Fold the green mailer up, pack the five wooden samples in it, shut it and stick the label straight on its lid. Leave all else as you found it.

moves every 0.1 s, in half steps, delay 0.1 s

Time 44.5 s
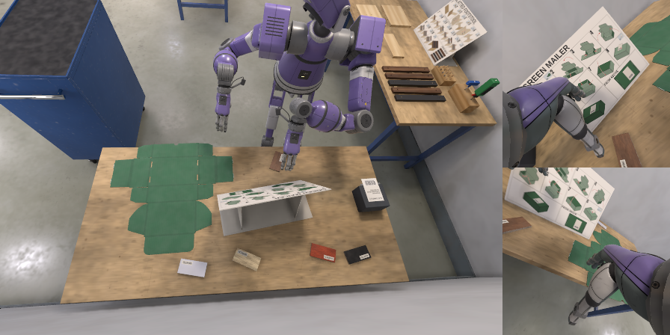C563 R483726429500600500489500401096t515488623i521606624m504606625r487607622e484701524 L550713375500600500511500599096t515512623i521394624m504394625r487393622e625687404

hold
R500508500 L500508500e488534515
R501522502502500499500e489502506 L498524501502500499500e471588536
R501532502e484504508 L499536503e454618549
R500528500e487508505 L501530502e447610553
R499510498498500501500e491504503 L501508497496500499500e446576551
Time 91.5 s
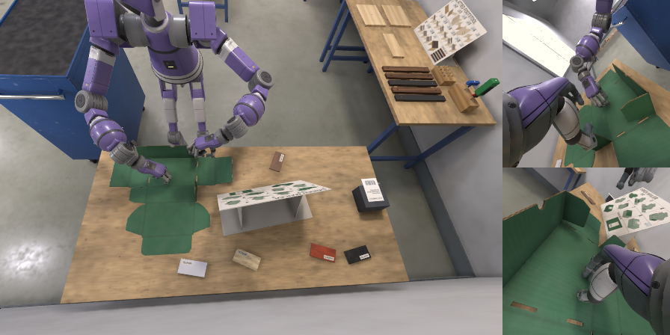C563 R410754362500599489600499491027t515526624i521569625m504567625r488568622e340702422 L458718372473591469595531509026t516482607i516425607m506456574r490460566e522688453

L529524502502500499500
L549540506504498499500
L565552510503498497500
Rt498504499i500501501 L575558513503500497500
L579562514505500496500
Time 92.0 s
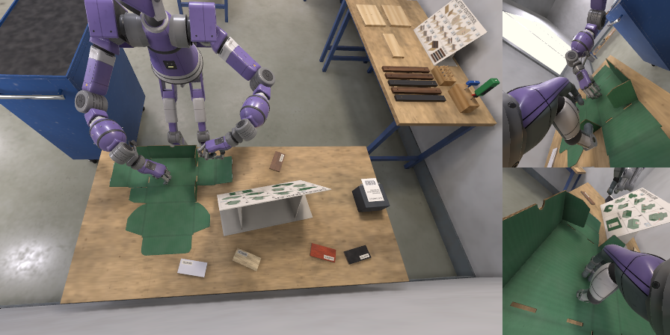C563 R410754361500599489600499491027t516526625i521568625m504567625r488568622e340702422 L470727374475592470595529510026t516482607i516425607m506456574r490460566e524689457

L577564513505500496500
Ri501501501 L571566513e502506512
Rt498505500 L548566508504500499500e497510503
L529566504503500501500
L511566500501500504500
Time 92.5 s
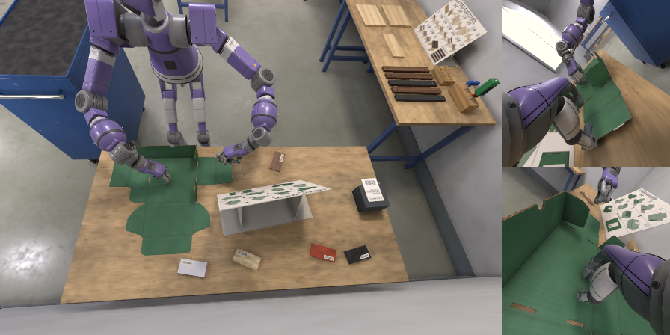C563 R410754362500599489600499491027t515525625i521567625m504567625r488568622e340702422 L487744378476593473596527510026t516482607i516425607m506456574r490460566e525691461

Ri501501501 L501562497499498504500
Rt498505499 L496550495499500504500
L496536495501500502500
L487518494
L475512494
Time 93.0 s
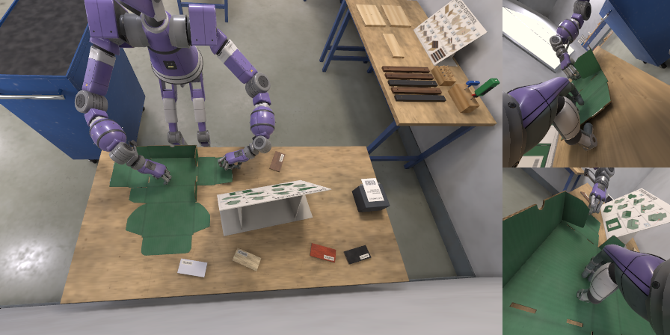C563 R410754361501599489600498491026t515526625i521567626m504567625r488568622e339702422 L487757378473592473594531511026t516482607i516425607m506456574r490460566e519698459

L469506496
L471498496
L475486496501500497500
L479472495500500494500
Rt500503499 L482456496502500493500e520472501
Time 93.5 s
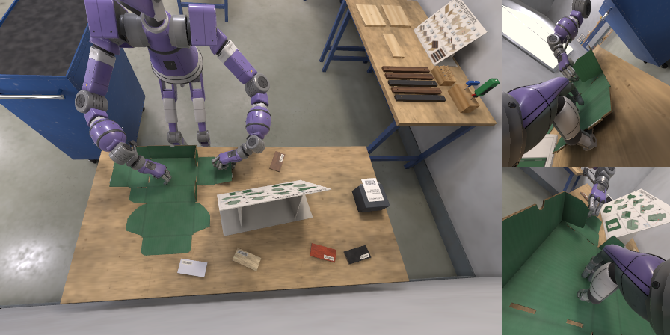C563 R410754361501599489600498491025t514527624i521567626m504567625r488568622e339702422 L480755378475593473595529511026t516482607i516425607m506456574r490460566e519699460

Ri500503500 L481444494502500493500
L476440494502500493500
L468438494502500493500
Rt501501500 L459438493504502492500
L455444493508502493500t501500500
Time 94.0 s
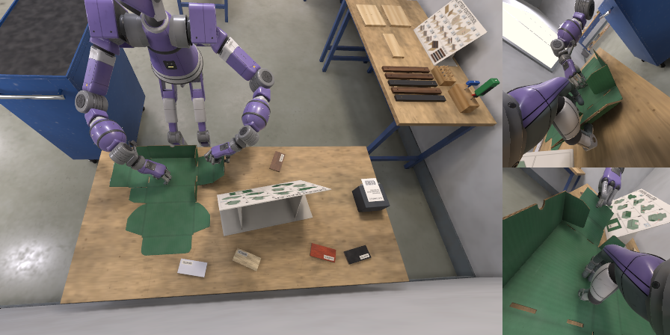C563 R410755362501599489600498491024t514528623i521567625m504567625r488568622e340702423 L473739377482595474597522511027t516482607i516425607m506456574r490460566e524692459

Rt502500501i501503502 L448450491509502495500
Rt502499501 L444456493509502495500
L442464491508500493500
L443474491508500493500
Rt502499500 L448480491508502493500t499500499e479488461
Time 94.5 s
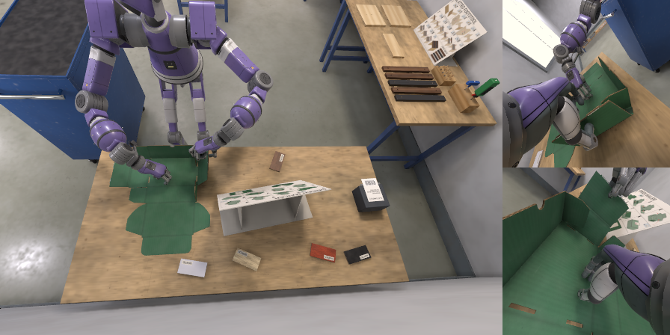C563 R410754361501599489600498491024t514528624i521566625m504567625r488568622e340702422 L459727376488597481598515512027t517482607i516425607m506456574r490460566e521688451

Rt502498500 L453486494508502493500
Rt502498501 L473494495
Ri500505501
Rt503498501 Lt499500500
Rt503497501
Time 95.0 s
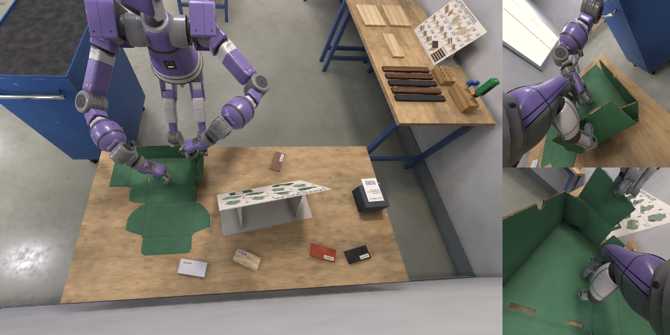C563 R410754361501599489600498491024t514528624i521567625m504567625r488568622e340702422 L451724376492599485599510511027t516482606i516425607m506456574r490460566e517686444

Rt503496501 L501502496502500499500i500503500
Ri500505502 L502504495504500492500i500505500
Rt504495501 L504508494505502485500t501500500i501505500
L504508494508502482500i501505500
Rt504495501 L504508494508500482500i500505500
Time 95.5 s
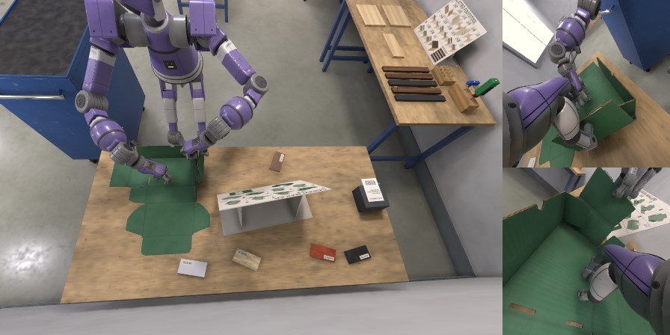C563 R410754361501599489600498491024t514527624i521566625m504567625r488568622e340702422 L452725375498599488599503511024t516483606i517430607m506456574r490460566e516685443

Ri501507501 L505506496504500488500i500505500
L508504497i500505500
Rt505495501i501508501 L508502497i500505500
Rt505494502 L508502497i500505500
Ri500507502 L506502498i500505500
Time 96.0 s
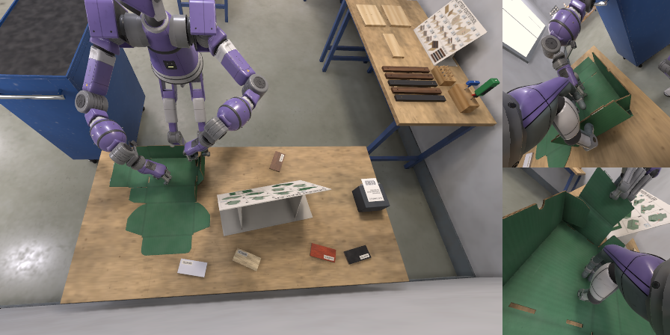C563 R410755361501599489600498491024t514528624i521567625m504567625r488568622e340702422 L454726375505599490599496511021t517483606i518437608m506457574r490460566e515684440

Rt505493502i500507502 L506500498i501505500
L506500498i501505500
Rt505492501 L506502498i501505500
Rt505491501 L506502498i500505500
Ri500508502 L506502498i500505500
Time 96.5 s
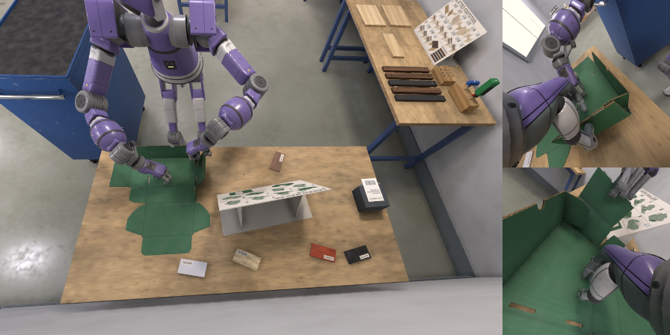C563 R410754361500599489600499491024t514528624i521567625m504567625r488568622e340702422 L456726376505599490599496510017t517483606i519445608m506457574r490460566e515684441

L506502498t500498500i500501499
L508502497t500494499i501503497m500500498r500500498
Rt505492502i500509502 L512504498t500490498i501506495m500500497r500500497
L518508498t501489497i502507495m500500497r500500497
Ri500510502 L523514498i501505497m500500497r500500497
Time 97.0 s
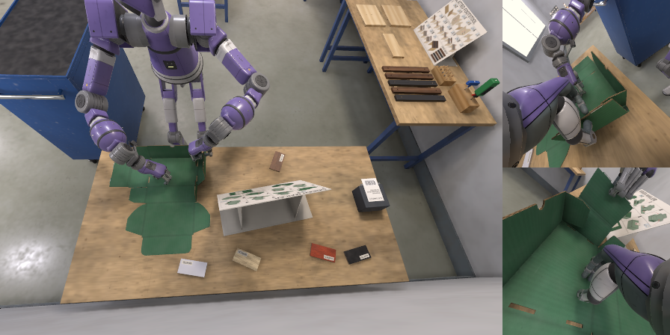C563 R410754361501599489600498491025t515527624i521566625m504567625r488568622e340702422 L458726376505599490599496510006t517475605i520451604m506457571r490459563e516684442

L523516498t501491498i501508498m500500497r500500497
L523520498501500502500t501491498i500507498m500500497
Rt505491501 L525524499t501491497i501508497m500500497r500499497
L523530498502500495500t501491495i502509494m500500497
Ri500510501 L516536498502500487500m500500497r500499497
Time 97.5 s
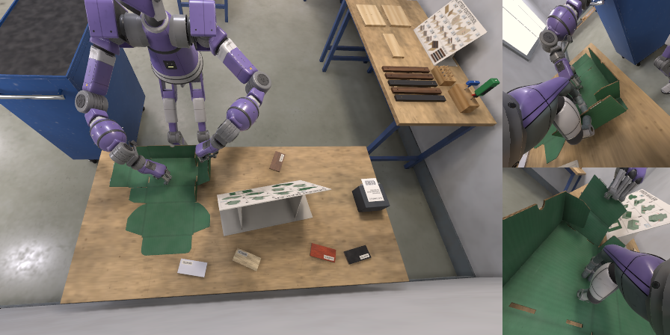C563 R410754361501599489600498492025t515527624i521566625m504567625r488568622e340702422 L465730376505599491599496511000t518467607i520453606m506456567r490459559e518685445

L508540497501500485500t500493494m500500497
Ri500511501 L504540499503500484500m500499498r500499498
Ri500510502 L501538497503500484500
Ri500510502 L497534497503500484500
L490530497502500482500
